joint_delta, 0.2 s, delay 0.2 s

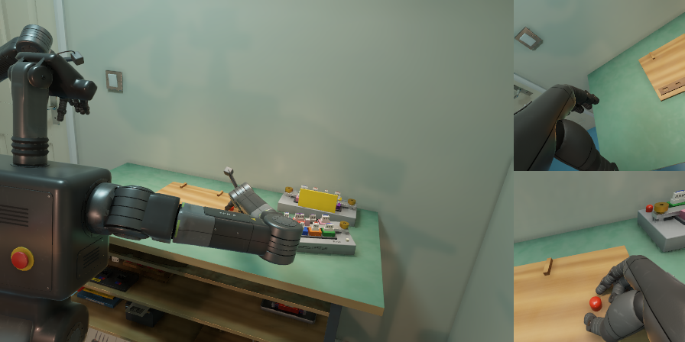R joints 59 74 -58 106 47 -36 97, 589 -340 25, 40 58 -71, 82 -57 0, 17, tips 16 24 124, 15 70 125, 6 43 73, -9 40 65, -22 39 59. L joints 132 36 -62 111 96 -115 75, 386 124 361, 0 0 -100, -100 0 0, 96, tips 15 12 123, 21 -106 124, 4 -106 125, -13 -107 122, -28 -104 102. Torso joints 174. Base. Camera -558 -544 598, 93 10 -34, 14 -99 9

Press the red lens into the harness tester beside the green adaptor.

R506501502502509493494490t499503500i500496500m500500497r500500497l501501497 B500500500
